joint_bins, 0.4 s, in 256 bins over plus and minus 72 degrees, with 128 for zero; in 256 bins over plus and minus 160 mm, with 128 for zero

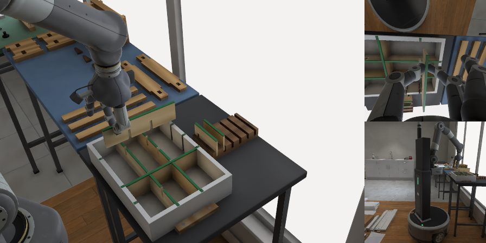R joints 27 4 18 126 -9 58 -87, 450 -41 145, 2 10 -99, 53 84 10, 0, tips 0 -10 174, 30 94 176, 0 12 177, -30 94 176. Torso joints 653. Base. Camera -211 -563 800, 70 34 -62, 39 -92 -6

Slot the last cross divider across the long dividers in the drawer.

127 118 128 139 132 118 131 0 128 128 128 128 128 128 128 128 128 128 128 128 128 128 128 128
